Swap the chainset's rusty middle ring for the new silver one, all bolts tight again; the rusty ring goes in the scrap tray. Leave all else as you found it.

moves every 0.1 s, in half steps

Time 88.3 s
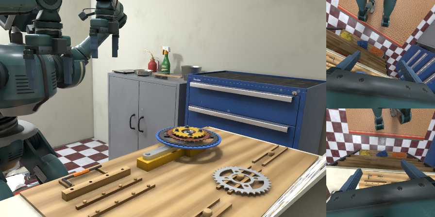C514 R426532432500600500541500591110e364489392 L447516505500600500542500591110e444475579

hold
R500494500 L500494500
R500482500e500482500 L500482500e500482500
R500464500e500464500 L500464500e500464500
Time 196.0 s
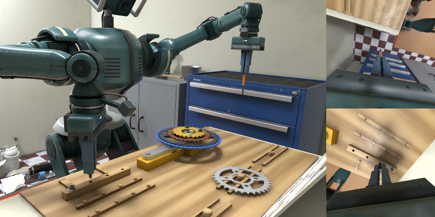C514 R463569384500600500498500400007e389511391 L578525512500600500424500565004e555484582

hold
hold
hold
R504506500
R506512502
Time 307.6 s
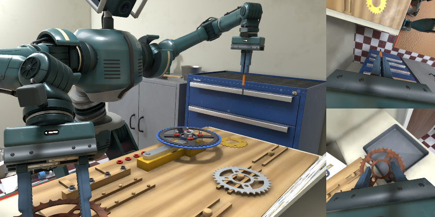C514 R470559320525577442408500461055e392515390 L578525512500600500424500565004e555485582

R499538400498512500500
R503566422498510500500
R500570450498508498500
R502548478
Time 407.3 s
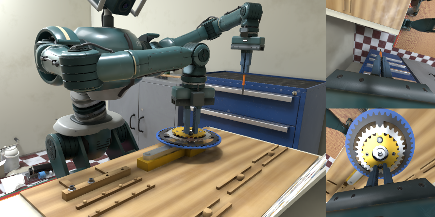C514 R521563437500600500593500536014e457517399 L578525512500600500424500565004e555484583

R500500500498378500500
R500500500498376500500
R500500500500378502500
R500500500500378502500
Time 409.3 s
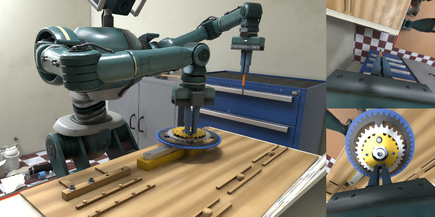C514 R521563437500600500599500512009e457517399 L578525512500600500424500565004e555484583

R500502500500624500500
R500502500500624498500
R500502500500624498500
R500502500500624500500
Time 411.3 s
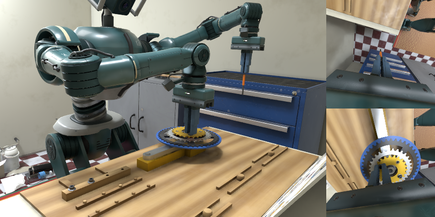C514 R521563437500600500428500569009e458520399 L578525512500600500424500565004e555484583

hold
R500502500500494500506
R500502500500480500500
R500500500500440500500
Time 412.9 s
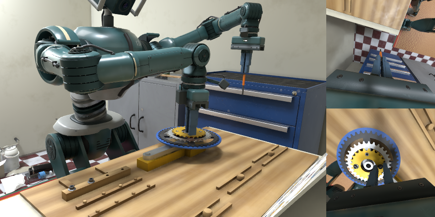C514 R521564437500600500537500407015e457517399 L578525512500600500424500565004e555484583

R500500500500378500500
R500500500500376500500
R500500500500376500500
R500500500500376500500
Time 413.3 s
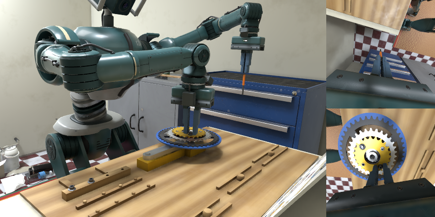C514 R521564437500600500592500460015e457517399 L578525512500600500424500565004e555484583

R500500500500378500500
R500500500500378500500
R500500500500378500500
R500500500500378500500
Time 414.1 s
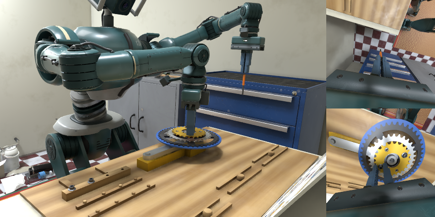C514 R521564437500600500510500600015e457516398 L578525512500600500424500565004e555484583

R500500502500384500500
R500500500500428502500
R500500500500472500500
hold
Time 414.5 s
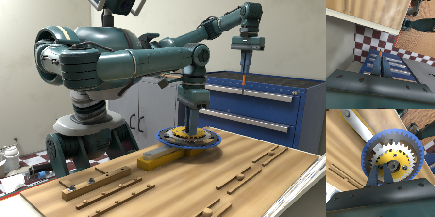C514 R521564437500600500466500594015e457516399 L578525512500600500424500565004e555484583

R500500500500500500500
R500500500500508500493
R500500500500550500500
R500500500500596500500
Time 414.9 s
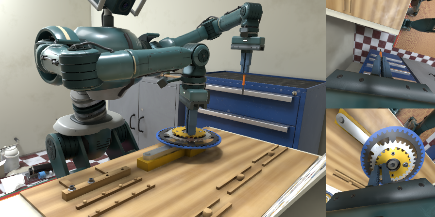C514 R521564437500600500480500598009e457516398 L578525512500600500424500565004e555484583

R500500500500618500500
R500500500500624500497
R500500500500624500500
R500500500500624500500
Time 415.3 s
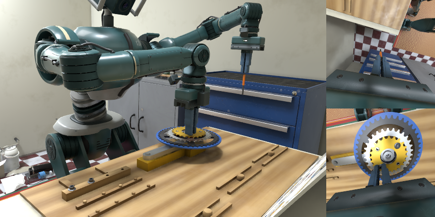C514 R521564437500600500570500571008e457516399 L578525512500600500424500565004e555484583

R500500500500624500500
R500500500500624500500
R500500500500622498500
R500500500500622498500
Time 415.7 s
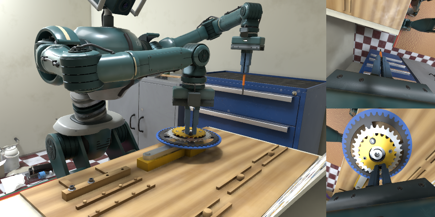C514 R521564437500600500600500490008e457517399 L578525512500600500424500565004e555484583

R500500500500624500500
R500502500500626500500
R500502500500624500500e500496500
R500502500500624498500
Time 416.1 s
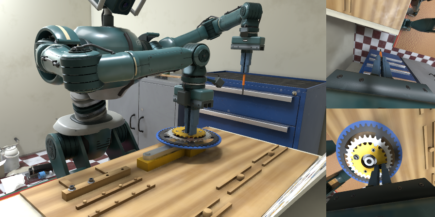C514 R521564437500600500563500422008e458517399 L578525512500600500424500565004e555483583

R500502500500624498500
R500502500500624500500
R500502500502624500500
R500502500500624500500
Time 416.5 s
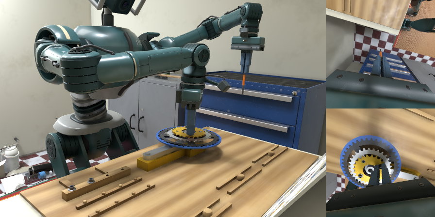C514 R521564437500600500468500405008e457518399 L578525512500600500424500565004e555483583

R500502500500624500500
R500502500500622500500
R500502500500624500500
R500502500500624500500
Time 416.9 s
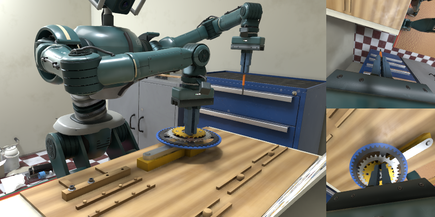C514 R521564437500600500406500465008e457518399 L578525512500600500424500565004e555483583

R500502500500624500500
R500502500500624500500
R500502500500624500500
R500502500500616500500
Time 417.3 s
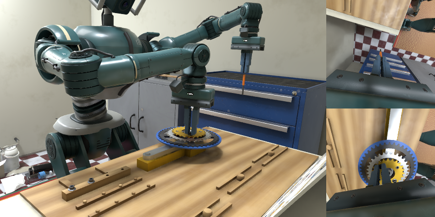C514 R521564437500600500414500551008e458520399 L578525512500600500424500565004e555483583

R500502500500574500500
R500502500500530500500
hold
hold
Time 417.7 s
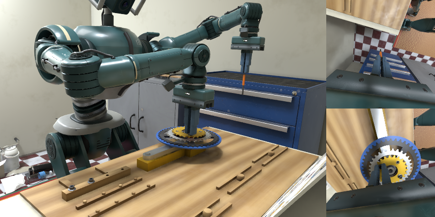C514 R521564437500600500428500569008e458520399 L578525512500600500424500565004e555483583

R500502500500492500507
R500502500500480500500
R500502500500442500500
R500500500500402500500
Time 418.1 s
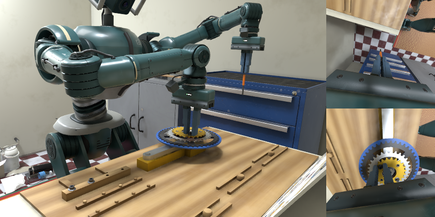C514 R521564437499600500411500546015e458520399 L578525512500600500424500565004e555483583

R500498500500380500500
R500498498500378500500
R500500498500378500500
R500500500500378500500
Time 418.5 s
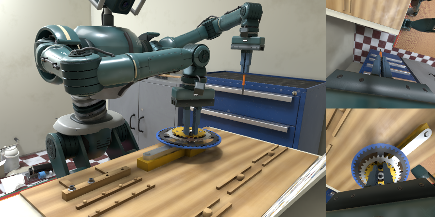C514 R521564437500600500408500461015e457519399 L578525512500600500424500565004e555483583

R500500502500376500500
R500500500500378500500
R500500500500376500500
R500500500500378500500
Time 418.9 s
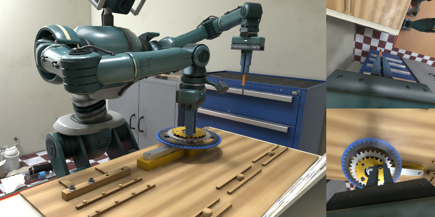C514 R521564437500600500473500404015e457518399 L578525512500600500424500565004e555483583

R500500500500378500500
R500500500500378500500
R500500500500376500500
R500500500500378500500
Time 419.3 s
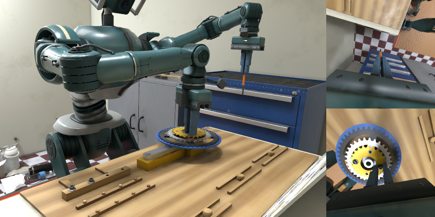C514 R521564437500600500557500418015e457517399 L578525512500600500424500565004e555483583

R500500500500378500500
R500500500500378500500
R500500500500378500500
R500500500500378500500
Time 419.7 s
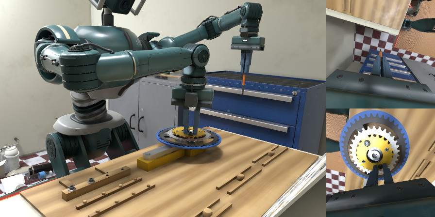C514 R521564437500600500598500481015e457517399 L578525512500600500424500565004e555483583

R500500500500376500500
R500500500498376500500
R500500500498376500500
R500500500500378502500
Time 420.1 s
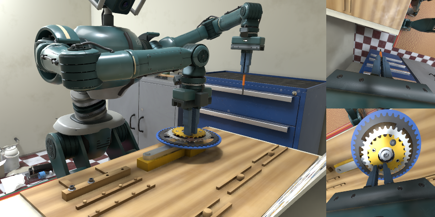C514 R521564437500600500569500573015e457516398 L578525512500600500424500565004e555483583

R500500500500378502500
R500500500500378500500
R500500500500378500500
R500500500500386500500
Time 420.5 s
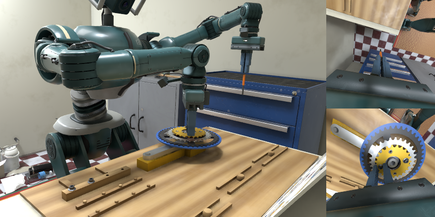C514 R521564437500600500488500599015e457516398 L578525512500600500424500565004e555483583

R500500500500426500500
hold
hold
R500500500500500500500
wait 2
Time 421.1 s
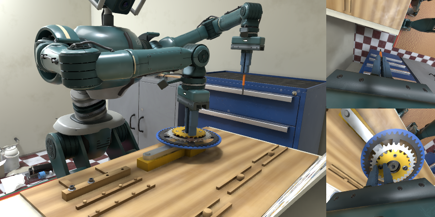C514 R521564437500600500467500594015e457516398 L578525512500600500424500565004e555483583

R500500500500550500493
R500500500500600500500
R500500500500622500500
R500500500500622500500
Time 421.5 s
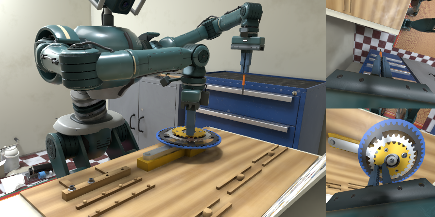C514 R521564437500600500533500594009e457516398 L578525512500600500424500565004e555483583

R500500500500624500500
R500500500500624500497
R500500498500624500500
R500500498500624500500
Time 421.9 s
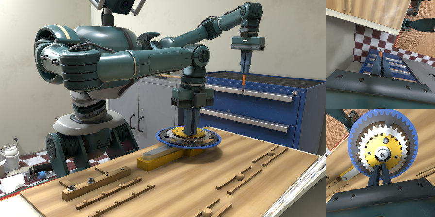C514 R521564437500600500594500533009e457516399 L578525512500600500424500565004e555483583

R500500498500622500500
R500498498500624500500
R500498498500624500500
R500498498500624498500
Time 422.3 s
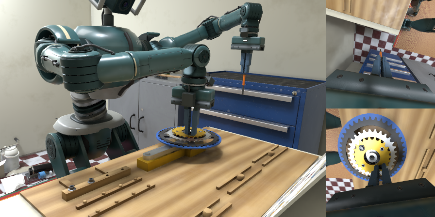C514 R521564437500600500585501448009e457517399 L578525512500600500424500565004e555483583

R500498498498624498500
R500498498500624500500
R500498500500624500500
R500498500500624500500
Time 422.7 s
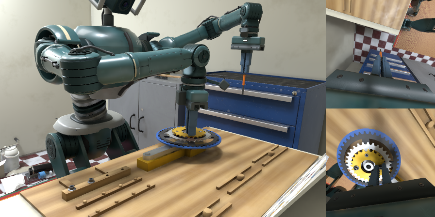C514 R521564437500600500512500401009e457518399 L578525512500600500424500565004e555483583

R500498500500624500500
R500498500500622500500e498496498
R500498500500624500500
R500498500500624500500
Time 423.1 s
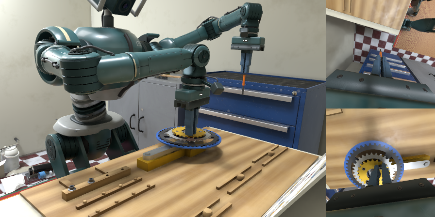C514 R521564437500600500430500428009e457518399 L578525512500600500424500565004e555484583

R500498500500624500500
R500498500500624500500
R500498500500624500500
R500498500500624500500
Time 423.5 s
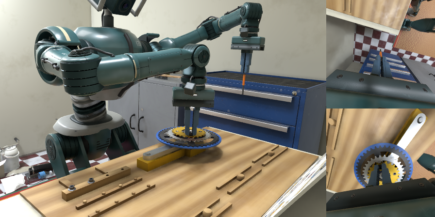C514 R521564437500600500400500509009e457519399 L578525512500600500424500565004e555484583

R500498500500624500500
R500498500500616500500
R500498500500574500500
R500498500500528500500
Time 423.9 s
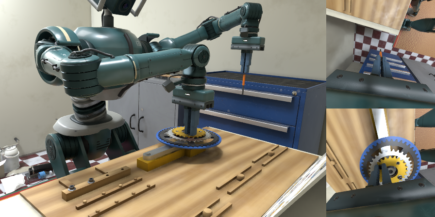C514 R521564437500600500427500569009e457520399 L578525512500600500424500565004e555484583

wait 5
R500496500
hold
hold
R500496500500502500510
hold
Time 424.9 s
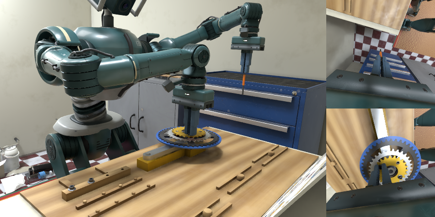C514 R521564437500600500428500569009e457520399 L578525512500600500424500565004e555484583

hold
hold
hold
hold
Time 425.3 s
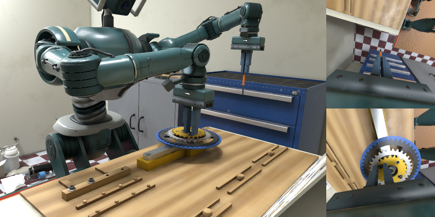C514 R521563437500600500428500569019e457519399 L578525512500600500424500565004e555484583

hold
hold
R500492500
R500476502
R482470486500482500500
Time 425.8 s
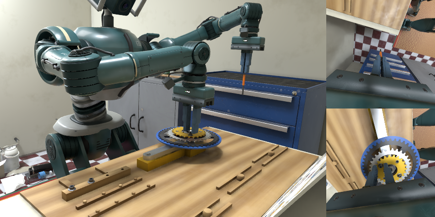C514 R521561437500600500428500569019e458518399 L578525512500600500424500565004e555484583

R452482458500452500500
R429494435500432500500
R421500429500424500500
R421500431500422500500
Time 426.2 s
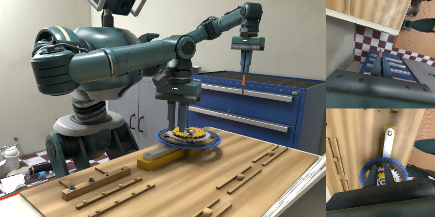C514 R509559425500600500406500533019e443518392 L578525512500600500424500565004e555484583

R421498431500422500500
R421498431500422500500
R421498431498422502500
R421500431498422502500
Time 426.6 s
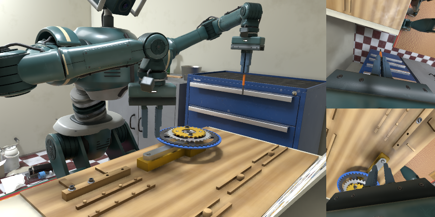C514 R494559413501600500401501484019e422518387 L578525512500600500424500565004e555484583

R423500431500424500500
R423498429500422500500
R423498429500422500500
R423502431498420502500
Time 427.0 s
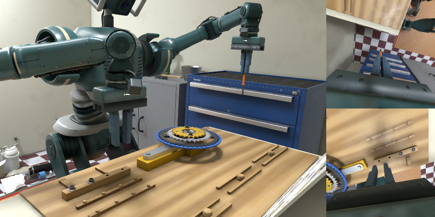C514 R476558396500600500429500429019e402518388 L578525512500600500424500565004e555484583

R423510433498416502500
R438534447500414500500
R466570470500414500500e460506514
R488576488498432500500
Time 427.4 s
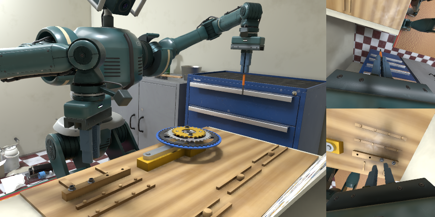C514 R463566385500600500482500402019e389518391 L578525512500600500424500565004e555484583

R498546496498466500500
R500516500
R500504500500500500500
hold
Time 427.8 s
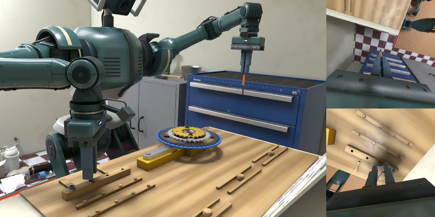C514 R463572385500600500497500400019e388519392 L578525512500600500424500565004e555484583

hold
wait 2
R502508500
R504516498
R502514498
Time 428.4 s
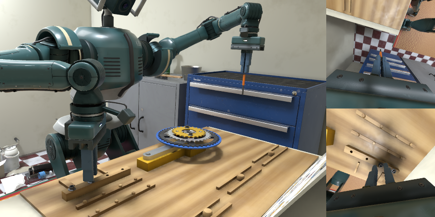C514 R463574385500600500497500400019e389520391 L578525512500600500424500565004e555484583

hold
hold
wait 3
R500502500
hold
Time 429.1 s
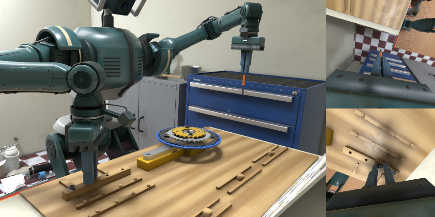C514 R463574385500600500497500400019e389520391 L578525512500600500424500565004e555484583

hold
hold
R500500500500500500481
hold
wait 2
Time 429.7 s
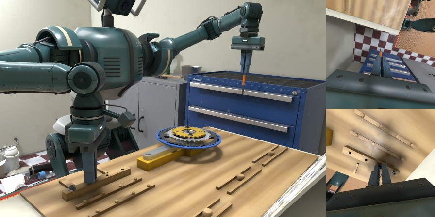C514 R463575385500600500497500400008e389520391 L578525512500600500424500565004e555484583

hold
hold
R500490500
R500474500
R502448502500476500500
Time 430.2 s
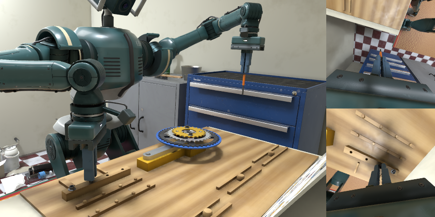C514 R463573385500600500497500400007e389519391 L578525512500600500424500565004e555484583

R504420504500434500500
R520420518500400502500
R544448540500390502500
R565478559500390502500
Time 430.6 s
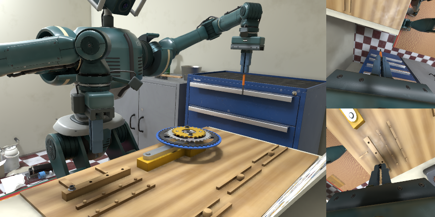C514 R468558389500600500555500416007e394517389 L578525512500600500424500565004e555484583

R575494569500390500500e584500483
R579500573500392500500e590500487
R581502575500392500500e594500491
R581502575500394500500
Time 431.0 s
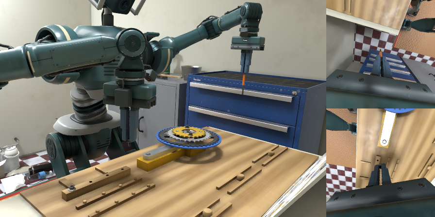C514 R484557404499600500598501480007e413517387 L578525512500600500424500565004e555483583

R579500573500394500500
R579500573500392500500
R579502573500392498500
R579502573502394498500
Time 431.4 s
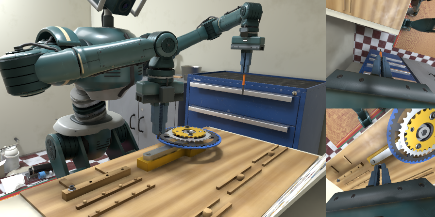C514 R501558419500600499584501555007e434518389 L578525512500600500424500565004e555484583

R579502573500394500500
R581502573500394500500
R581500573500392500500
R579500571500392498500
